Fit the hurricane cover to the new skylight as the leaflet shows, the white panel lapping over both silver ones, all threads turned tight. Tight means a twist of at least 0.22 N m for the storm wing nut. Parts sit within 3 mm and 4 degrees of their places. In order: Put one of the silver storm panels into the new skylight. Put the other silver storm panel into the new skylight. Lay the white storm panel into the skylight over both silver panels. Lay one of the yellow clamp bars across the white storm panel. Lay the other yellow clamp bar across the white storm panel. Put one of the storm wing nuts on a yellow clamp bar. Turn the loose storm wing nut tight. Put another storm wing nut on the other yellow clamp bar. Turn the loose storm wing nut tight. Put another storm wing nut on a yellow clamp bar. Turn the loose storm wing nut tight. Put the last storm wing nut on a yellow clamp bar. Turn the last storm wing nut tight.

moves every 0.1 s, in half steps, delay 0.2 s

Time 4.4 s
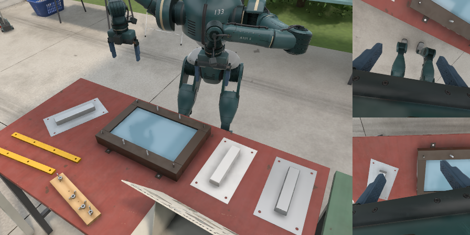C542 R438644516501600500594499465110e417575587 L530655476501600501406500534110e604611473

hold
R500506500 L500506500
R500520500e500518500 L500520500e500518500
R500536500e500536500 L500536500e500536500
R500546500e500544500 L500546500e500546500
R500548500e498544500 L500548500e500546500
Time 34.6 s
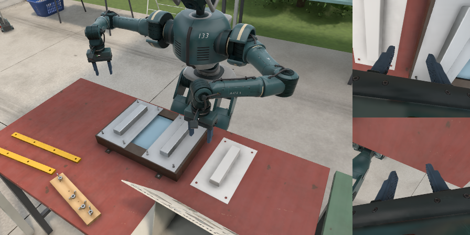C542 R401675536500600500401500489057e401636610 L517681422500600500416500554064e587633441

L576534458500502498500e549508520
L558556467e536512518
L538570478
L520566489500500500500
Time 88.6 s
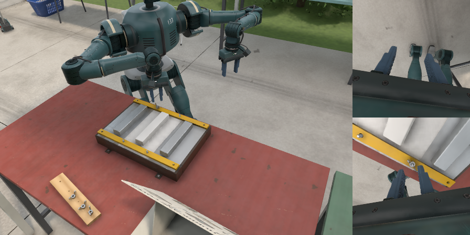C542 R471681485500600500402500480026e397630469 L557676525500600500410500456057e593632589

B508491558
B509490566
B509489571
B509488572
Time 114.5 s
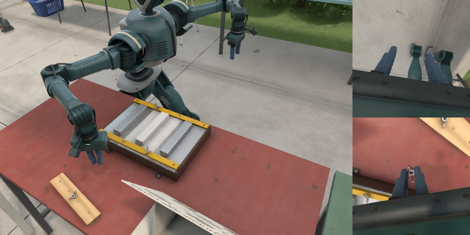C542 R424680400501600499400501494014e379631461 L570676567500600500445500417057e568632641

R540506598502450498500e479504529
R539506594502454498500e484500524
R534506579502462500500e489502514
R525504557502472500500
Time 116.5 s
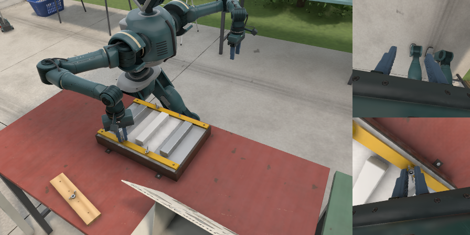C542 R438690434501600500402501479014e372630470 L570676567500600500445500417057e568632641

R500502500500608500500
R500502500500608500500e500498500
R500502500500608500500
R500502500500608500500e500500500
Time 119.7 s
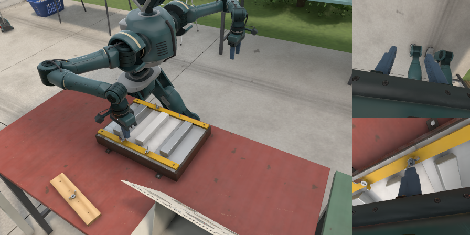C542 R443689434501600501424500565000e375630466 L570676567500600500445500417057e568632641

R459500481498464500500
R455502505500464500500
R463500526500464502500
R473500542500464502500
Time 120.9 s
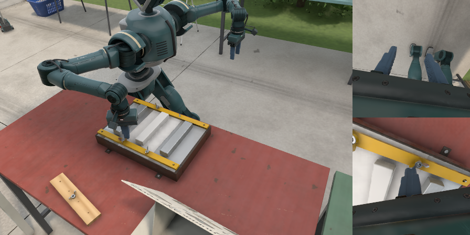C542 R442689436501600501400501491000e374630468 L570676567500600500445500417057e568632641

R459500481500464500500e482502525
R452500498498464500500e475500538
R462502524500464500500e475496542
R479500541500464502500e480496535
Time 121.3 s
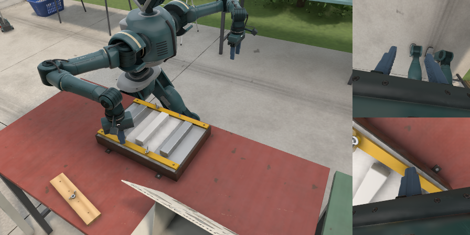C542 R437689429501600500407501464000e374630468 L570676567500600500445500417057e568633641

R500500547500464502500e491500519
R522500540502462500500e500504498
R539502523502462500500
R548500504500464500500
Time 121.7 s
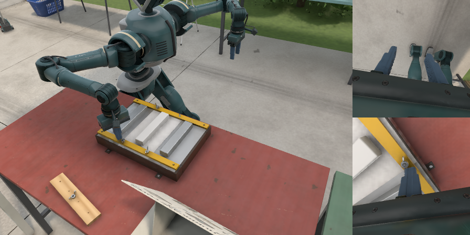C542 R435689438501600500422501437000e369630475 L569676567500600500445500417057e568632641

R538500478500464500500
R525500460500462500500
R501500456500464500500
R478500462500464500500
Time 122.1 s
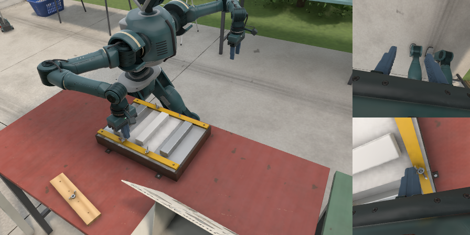C542 R443689434501600500443500418000e375631467 L570676567500600500445500417057e568632641

R460500475500464500500e484502522
R452500498500464500500e478502535
R460498522498464500500e475502542
R471500538500464502500
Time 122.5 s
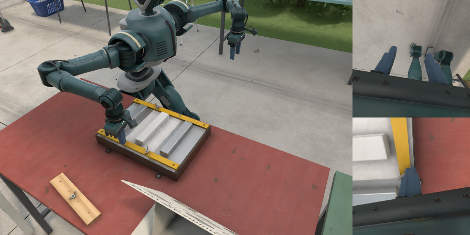C542 R438689429502600501465501407000e374631468 L570676567500600500445500417057e568632641

R499500544500464502500
R519500544502464502500
R538500527502462500500
R545500508502464500500
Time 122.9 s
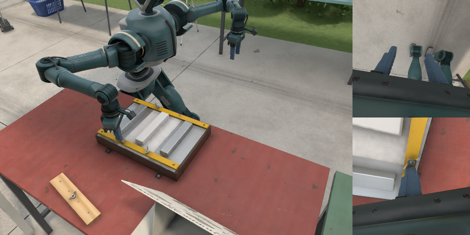C542 R434689437501600499491499400000e369630475 L570676567500600500445500417057e568632641

R534492502502478498500
R511482496500494498530
R489486482
R477494468e497508506
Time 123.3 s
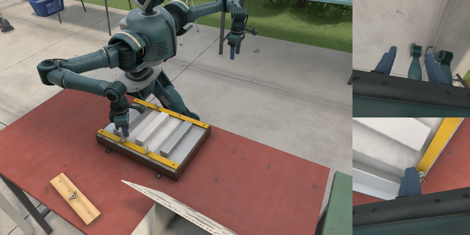C542 R441688439501600500512500401000e372630470 L570676567500600500445500417057e568632641

R484498477e500508502
R495496493
hold
hold
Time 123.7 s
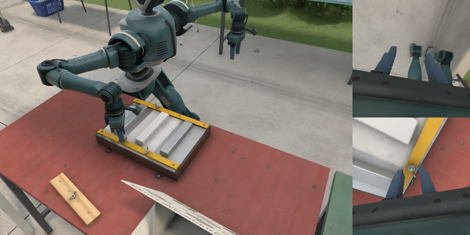C542 R438686434501600500511500401030e372631471 L570676567500600500445500417057e568632641

hold
R500510498500500500494
R500520498
R498524500
R498522500
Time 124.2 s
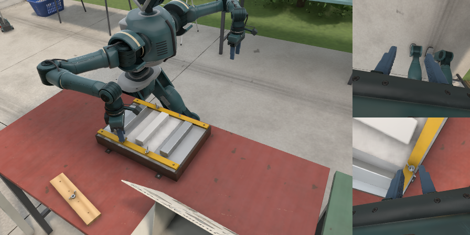C542 R438687434501600500511500401028e372631471 L570676567500600500445500417057e568632641

R500514500
hold
hold
R500500500500500500476
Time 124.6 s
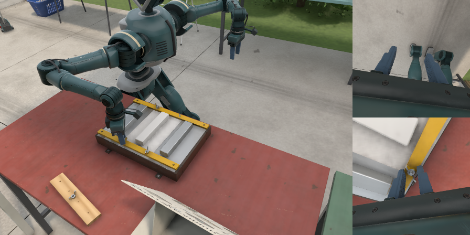C542 R438691434501600500511500401024e372631471 L570676567500600500445500417057e568632641

hold
hold
hold
R500500500500506500500
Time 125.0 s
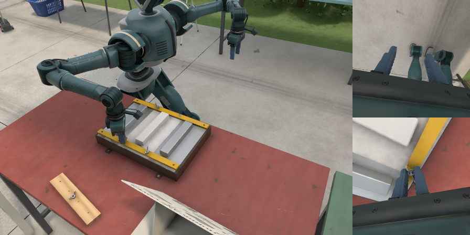C542 R438691434501600500511500401014e372631471 L570676567500600500445500417057e568632641

R500500500500544500500
R500500500500586500500e502500498
R500500500500604500500
R500500500500606500500
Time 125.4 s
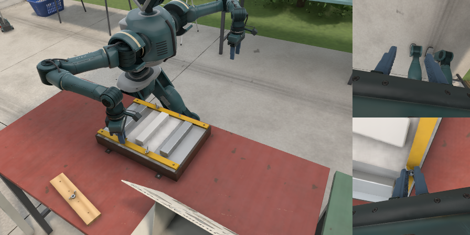C542 R438691434501600500488500401013e372630470 L570676567500600500445500417057e568632641

R500500500500606500500e500498500
R500500500500606500500
R500498500500608500500e500502500
R500498500500604500500
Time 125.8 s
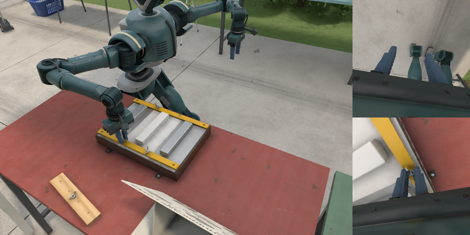C542 R438691434501600500415501448013e372630470 L570676567500600500445500417057e568633641

R500498500500582500500
R500498500500558500500e500504498
R500498500500548500500
R500498500500546500500
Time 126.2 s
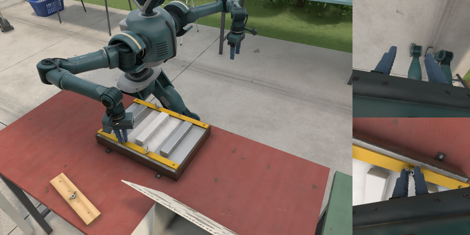C542 R438691434501600501400501507013e372630470 L570676567500600500445500417057e568632641

R500498500500548500500
R500498500500546500500
R500498500500534500500
R500498500500524500500
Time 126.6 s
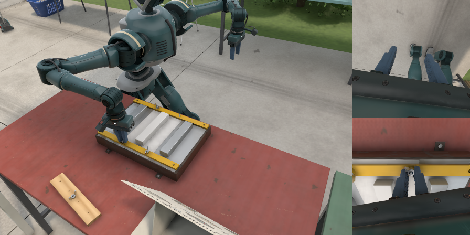C542 R438691434501600501408501540013e372630470 L570676567500600500445500417057e568632641

R500500500500492500500
hold
hold
hold
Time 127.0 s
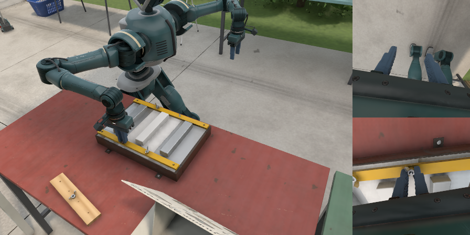C542 R438691434501600501409501542013e372629470 L570676567500600500445500417057e568632641

hold
R500500500500500500513
hold
hold
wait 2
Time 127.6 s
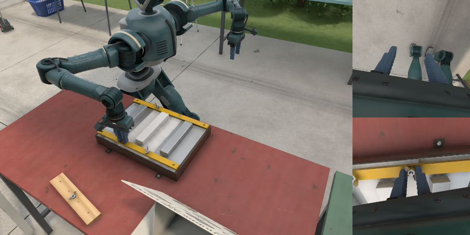C542 R438691434501600501409501541026e372629470 L570676567500600500445500417057e568632641

hold
R500474500
R495448493500500500510
R475448465e497506504
R454464434e498506502
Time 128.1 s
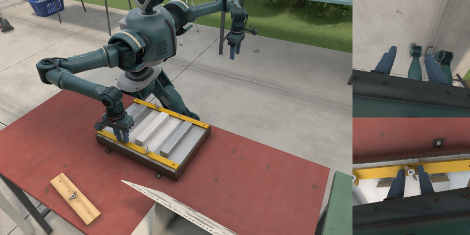C542 R438687434501600500409501541026e372629471 L570676567500600500445500417057e568632641

R441482415e503502494
R438496413e508500487
R438502411e511500484
R436504408e516502476
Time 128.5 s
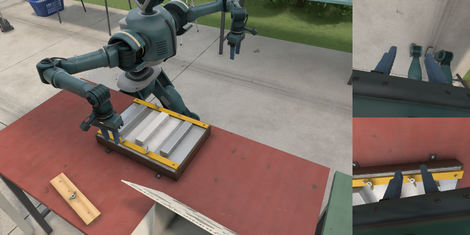C542 R429681421502600501409501541036e372630470 L570676567500600500445500417057e568632641

R434504408e521504469
R434506408498502502500e526504464
R436510408e534506457
R440518413e537506458
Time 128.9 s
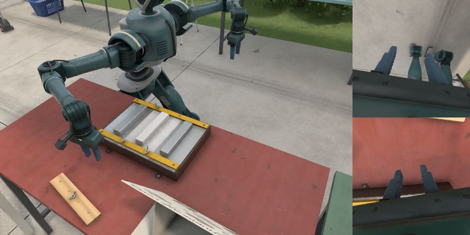C542 R416681402502600501409502541036e376630465 L570676567500600500445500417057e568632641

R447540426e537510460
R459560442
R476566464
R487558484
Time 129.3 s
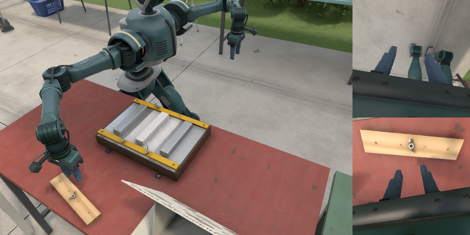C542 R402687382502600501409502542036e385632454 L570676567500600500445500417057e568632641

R495534495
hold
hold
hold
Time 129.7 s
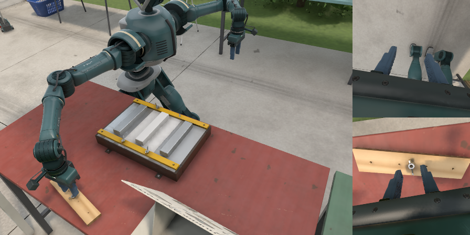C542 R399697379502600500409502542036e387633452 L570676567500600500445500417057e568632641

R500512498500498500485
R498526500
R498530500
R500524500
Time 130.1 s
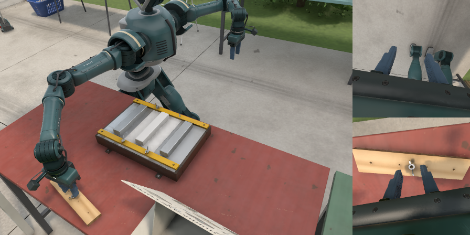C542 R399698378502600500409502542036e388633452 L570676567500600500445500417057e568632641

R500514500
R500506500
hold
R500500500500500500479
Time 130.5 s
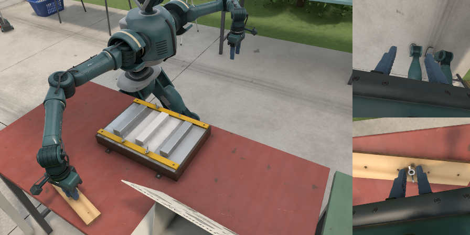C542 R399703378502600500409502541021e388634451 L570676567500600500445500417057e568632641

hold
hold
hold
hold
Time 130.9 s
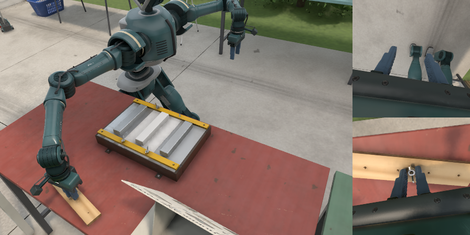C542 R399703378502600500409502541015e388634451 L570676567500600500445500417057e568632641

hold
R500474500
R500446500
R502420502
R507408505502496500500
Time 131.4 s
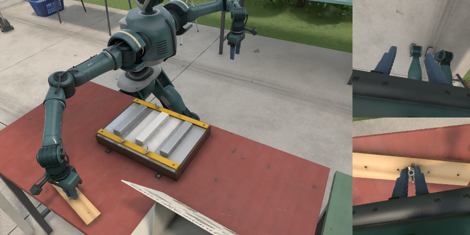C542 R399701378502600500409502541014e388633452 L570676567500600500445500417057e568632641

R526416525502482500500e483500515
R549438545500470500500
R567468562500460500500
R575492571502452500500
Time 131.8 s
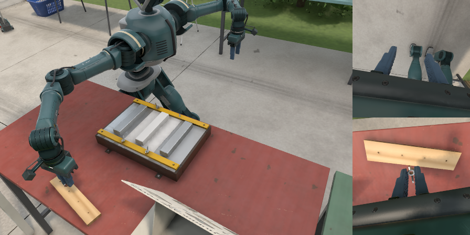C542 R402683381502600500407501536014e385632454 L570676567500600500445500417057e568632641

R579502574502450498500
R581504576502450498500
R581504576500450498500e488504514
R581504576500450498500e495510505
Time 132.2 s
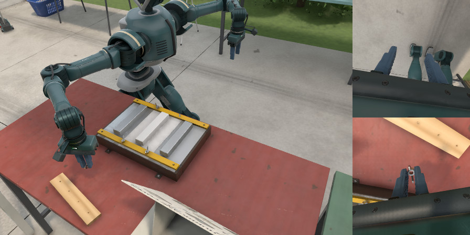C542 R419679397501600500400501499014e379630461 L570676567500600500445500417057e568632641

R579504574502450500500
R581504574502450500500
R581504576502450498500
R579504576502450498500
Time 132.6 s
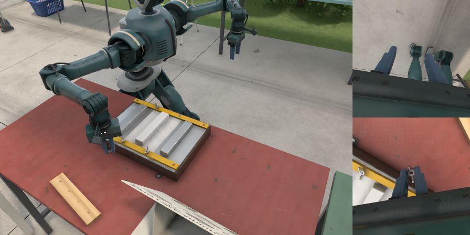C542 R434680411501600499406500467014e378632462 L570676567500600500445500417057e568632641

R579504576502450498500
R579504574502450500500e532510465
R579502574500450500500e543514459
R579502574500452500500
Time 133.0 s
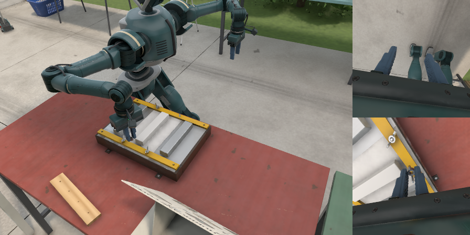C542 R453680430501600500428501431014e384632456 L570676567500600500445500417057e568632641

R579504576502452500500
R579504574502452498500
R577502574502450498500
R577502576500450500500
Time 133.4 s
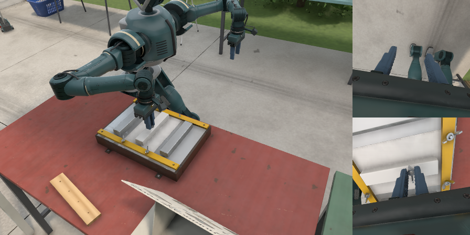C542 R470681446500600500459500409014e398634445 L570676567500600500445500417057e568632641

R577502574500452500500
R574502569502454498500
R561502559502462498500
R545502544500472500500e567500485
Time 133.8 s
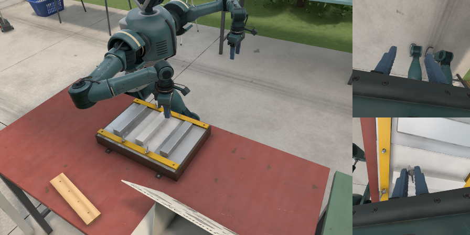C542 R485681460500600500490500400014e414636437 L570676567500600500445500417057e568632641

R525500522500486500500
hold
R500500500
hold
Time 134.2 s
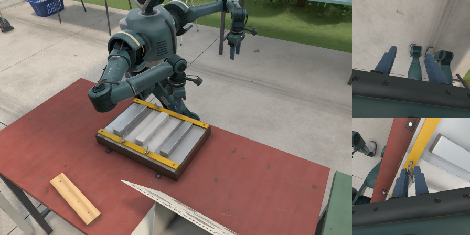C542 R495682470500600500512500401014e430637434 L570676567500600500445500417057e568632641

R500504500
R500516500
R498530500
R498530500
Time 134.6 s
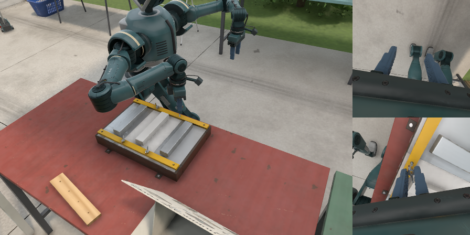C542 R495682470500600500512500401014e430638434 L570676567500600500445500417057e568632641

R500522500
R500518500
R500516500500506500500
R500512500500544500500
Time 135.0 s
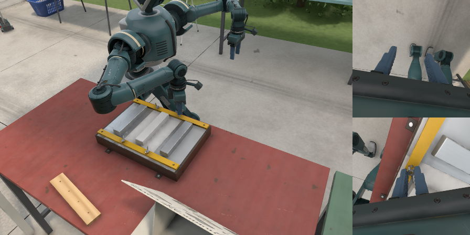C542 R495688470500600500512500401014e429639434 L570676567500600500445500417057e568632641

R498504500500586500500
R498502500500606500500
R498502500502608500500
R498502500502608500500
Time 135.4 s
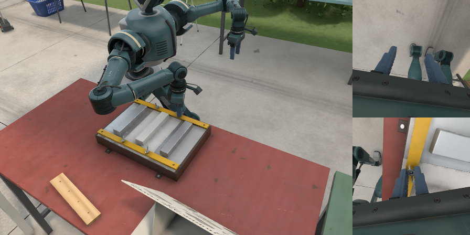C542 R495690470501600500469500405014e429640434 L570676567500600500445500417057e568632641

R498502500500610500500e498494500
R498502500500610500500
R498502500502608500500
R498502500502608500500
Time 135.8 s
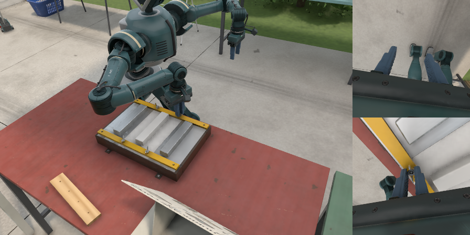C542 R495690470501600500414501448014e428640435 L570676567500600500445500417057e568632641

R498502500500600502500
R498502500500562502500
R498500500500524500500
hold
